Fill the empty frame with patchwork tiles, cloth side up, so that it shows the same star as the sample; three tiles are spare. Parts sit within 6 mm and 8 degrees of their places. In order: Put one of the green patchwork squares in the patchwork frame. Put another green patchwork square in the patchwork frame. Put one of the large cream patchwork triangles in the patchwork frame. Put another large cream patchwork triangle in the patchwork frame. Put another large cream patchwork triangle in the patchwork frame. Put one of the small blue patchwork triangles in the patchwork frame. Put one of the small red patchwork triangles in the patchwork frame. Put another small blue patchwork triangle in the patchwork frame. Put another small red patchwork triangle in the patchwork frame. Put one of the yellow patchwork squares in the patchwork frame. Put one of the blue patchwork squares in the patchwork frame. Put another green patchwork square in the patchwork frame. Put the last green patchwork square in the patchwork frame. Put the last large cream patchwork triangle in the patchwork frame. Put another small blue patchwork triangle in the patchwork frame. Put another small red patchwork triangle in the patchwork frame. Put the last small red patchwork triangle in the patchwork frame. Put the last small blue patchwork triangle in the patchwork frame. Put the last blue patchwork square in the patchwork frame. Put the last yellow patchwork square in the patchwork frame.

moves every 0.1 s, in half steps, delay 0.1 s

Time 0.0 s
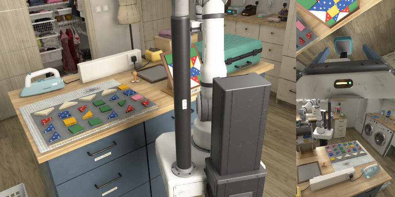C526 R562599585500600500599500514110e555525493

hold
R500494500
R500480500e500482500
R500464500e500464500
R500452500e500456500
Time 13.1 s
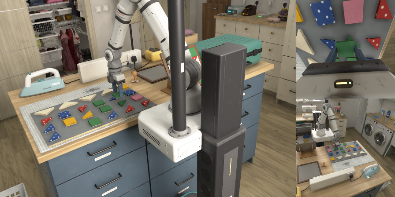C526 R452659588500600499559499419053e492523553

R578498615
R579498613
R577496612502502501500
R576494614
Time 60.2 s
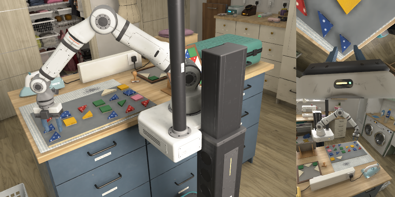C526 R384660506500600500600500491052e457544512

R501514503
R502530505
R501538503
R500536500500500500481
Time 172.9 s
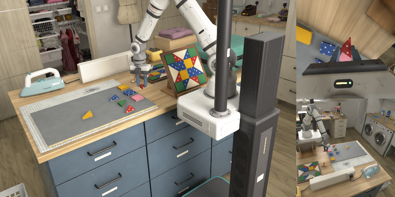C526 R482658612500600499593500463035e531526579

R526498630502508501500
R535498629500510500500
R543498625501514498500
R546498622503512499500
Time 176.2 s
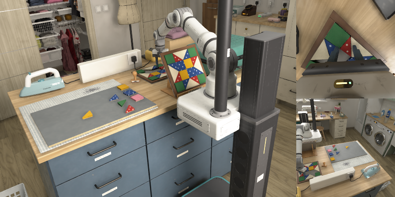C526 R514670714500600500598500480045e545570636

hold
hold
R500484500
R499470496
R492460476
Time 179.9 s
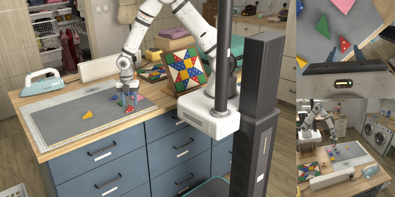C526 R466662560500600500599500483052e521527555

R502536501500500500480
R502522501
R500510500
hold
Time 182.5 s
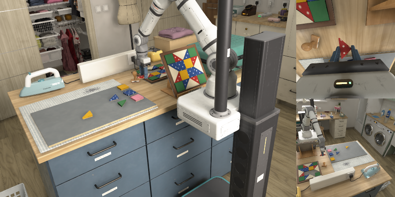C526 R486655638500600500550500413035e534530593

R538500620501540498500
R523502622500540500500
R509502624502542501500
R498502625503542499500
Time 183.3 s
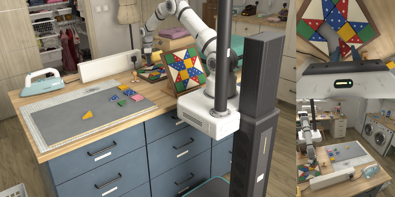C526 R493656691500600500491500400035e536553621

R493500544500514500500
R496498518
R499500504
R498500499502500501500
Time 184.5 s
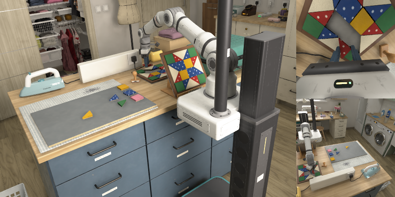C526 R489663703500600500480500402035e533569629

R495528502
R497518501
R495510502
R492504504500498500510
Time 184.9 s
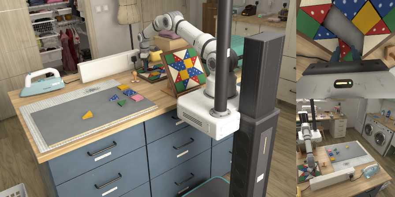C526 R487669704500600500480500402035e531573630

R494500504
R497500501500500500500
hold
hold
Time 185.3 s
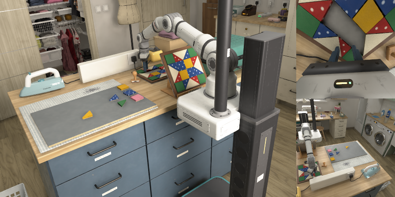C526 R486670705500600500481500402045e531575631

hold
R500484500
R499466496
R493442476500492500500
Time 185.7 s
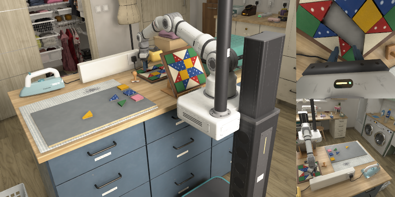C526 R486668705500600500481500402045e531575631

R483426452500484500507
R473422425500472500500
R466430403500462500500
R459442392500456500500
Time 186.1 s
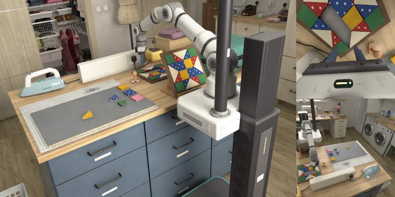C526 R482653692500600500497500400052e531560623

R457454387498454499500
R454470384498454499500
R451486381498454499500
R446500381500454500500
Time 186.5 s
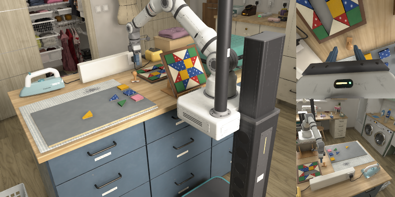C526 R472644667500600500531500405052e529544608

R446510381500454500500
R448518382498454499500
R449522385497454501500
R449528385497454501500
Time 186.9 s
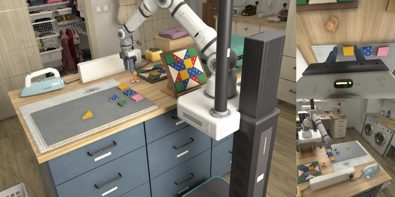C526 R462646644500600501558500419052e524538595

R449530385500454500500
R449532385500456500500
R451534387498460499500
R454536395498466499500
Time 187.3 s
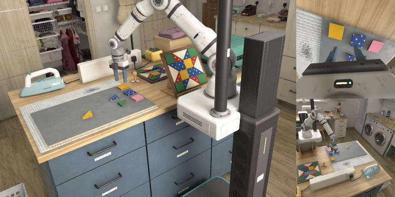C526 R450654616500600500585500447052e517538583

R460534408499472502500
R471524432499480502500
R485514459500488500500
R493506483498494499500
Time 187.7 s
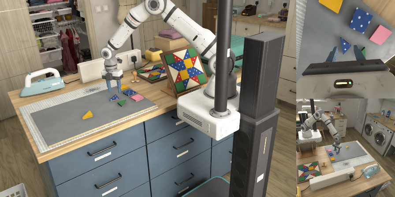C526 R442660598500600500593500463052e510541575

hold
R500498500499500502500
R500498500
hold
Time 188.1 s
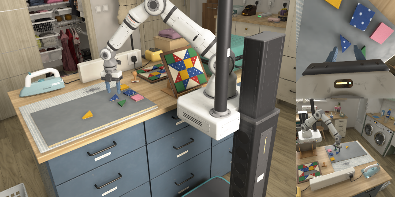C526 R442660597500600500594500465052e509541574

R500502500
R502516501
R506530500
R504536499
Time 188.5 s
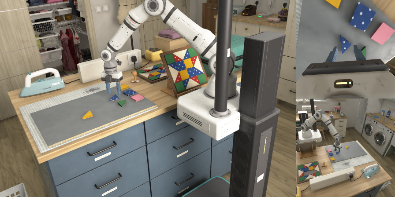C526 R442663597500600500594500465052e509542574

R503534499500500500480
R500524500
R500510500
hold
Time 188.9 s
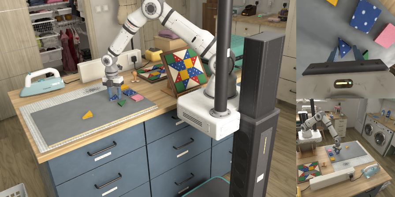C526 R442669597500600500594500465042e506545575

hold
hold
hold
R500486500
R503470503500498500500
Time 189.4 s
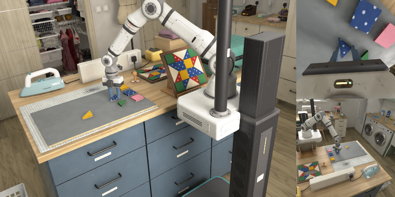C526 R443669597500600500594500465035e506545575

R514454522500494500500
R525446545500488500500
R539448575500480500500
R552454595500472500500
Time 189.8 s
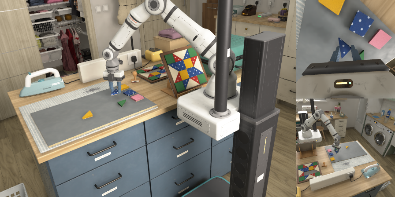C526 R445660602500600500595500470035e511540576

R555458604500468500500
R556458605501466498500
R558460605501462498500
R558466605500460500500
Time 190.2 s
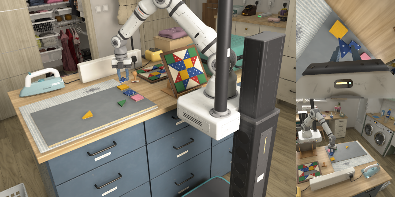C526 R456650624500600500600500492035e521535585

R558470607500456500500
R557474609503452499500
R557482609503446499500
R556492611500440500500
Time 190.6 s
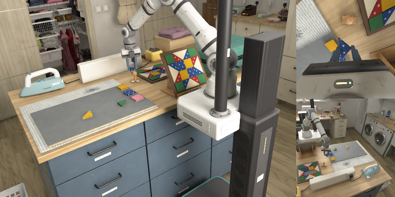C526 R468644644500600499598500520035e528535595

R554506612500434500500
R550518611500430500500
R544532604500428500500
R538542596502428501500
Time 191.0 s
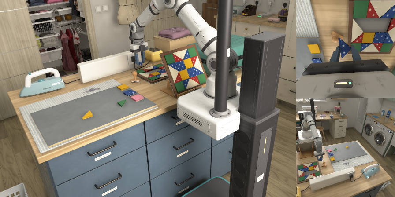C526 R479644669500600499578500562035e533542608

R534544584502432501500
R528540571502440501500
R520530552502456501500
R513520530502474501500
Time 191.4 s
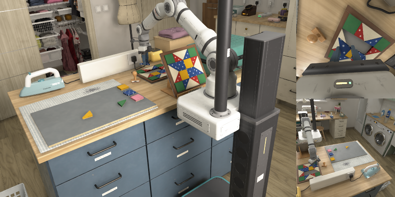C526 R488653691500600499533501595035e534554620

R506508513501488498500
hold
hold
hold
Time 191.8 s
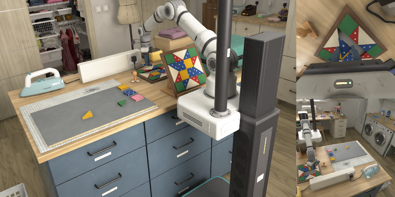C526 R490656695501600500520500598035e534558623

hold
hold
R494510498
R488522498
R484532498
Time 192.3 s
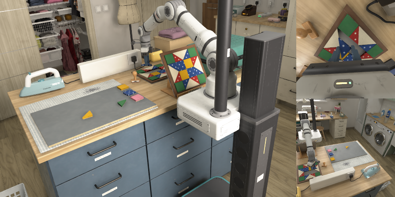C526 R489657695501600500521500598035e534558623

R484538498
R487538500501498503500
R490536499
R494528498
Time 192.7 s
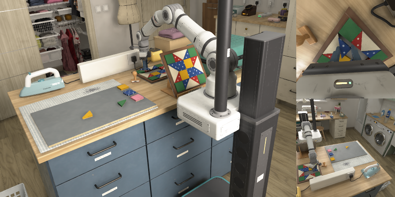C526 R486665694500600500520500598035e531563625

R498520499
R496510499
R494504498500500500510
R494500498
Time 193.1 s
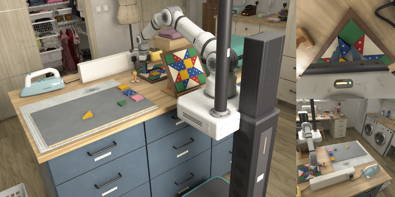C526 R485670694500600500520500598035e530566626

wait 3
R500500500
hold
hold
R500484500
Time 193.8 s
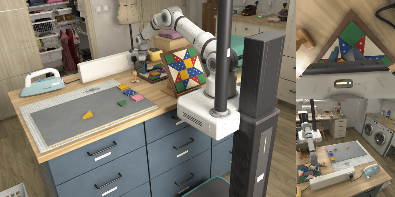C526 R484670694500600500520500598045e530566626

R501468496
R503458473500490500500
R505460444500478500524
R504474410500464500500
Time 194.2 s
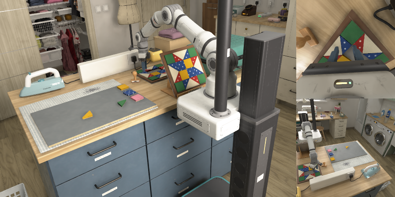C526 R485664692500600500517500599045e530561623

R506488388500458500500
R500498392500492500500
R494500409500536500500
R489502430498564499500
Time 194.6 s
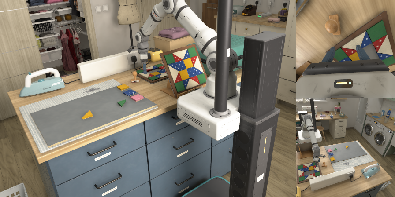C526 R485661671499600501498499600069e531546612

R485500442498574499500
R478500441498574499500
R471500431500570500500
R460498409500554500500
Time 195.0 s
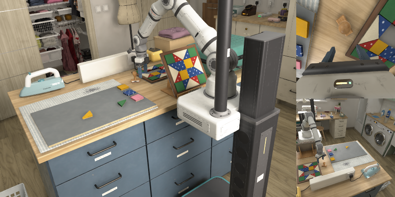C526 R482661656500600500547500588069e529541604

R449498391500536500500
R444498383498524499500
R446498383498520499500
R449496391
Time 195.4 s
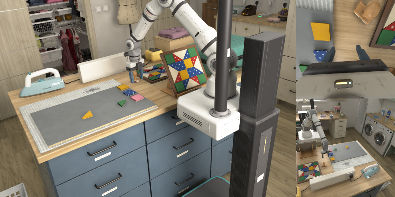C526 R472661634500600500572500569069e524537593

R455498404
R468500429
R479498457499498502500
R491498482
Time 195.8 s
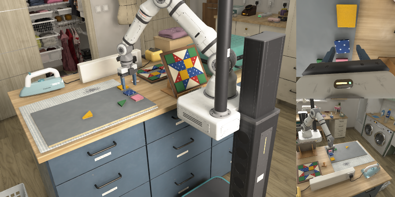C526 R462661613501600500575499566069e519535582

R498498495
hold
hold
R502516501
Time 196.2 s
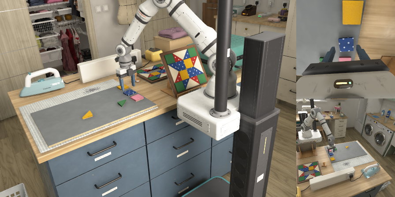C526 R461660611500600500575500566069e519535581

R504532501
R504538501
R502534501500500500481
R500522500
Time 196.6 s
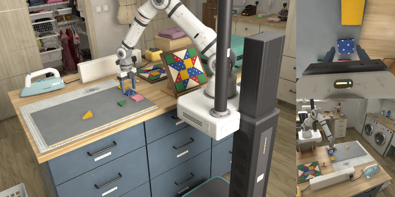C526 R461665611500600500575500566069e517537582

R500510500
hold
hold
hold
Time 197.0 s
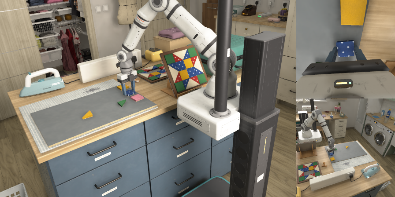C526 R462669611500600500575500566054e515539583

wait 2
R500484500
R502466505
R512446527
R523434555
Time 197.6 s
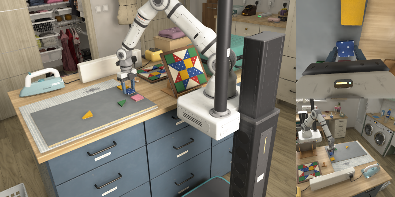C526 R462665612500600500575500566053e517537583

R536432585498502499500
R542440604501506498500
R547450614501506498500
R547456618500506500500
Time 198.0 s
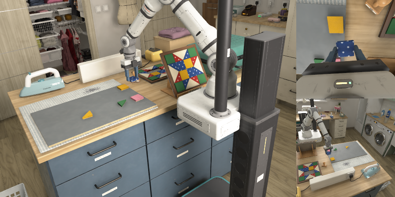C526 R469652629500600500576500565053e526532588

R547464620500508500500
R549476621503508499500
R549490621503508499500
R549504621500508500500
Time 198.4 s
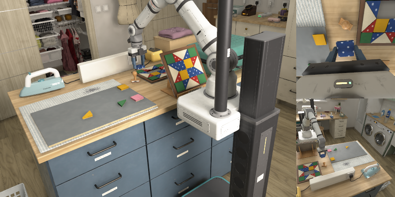C526 R479644655500600500579500561053e533534598

R549522621500508500500
R545538618502506501500
R541546608502504501500
R537546594502504501500
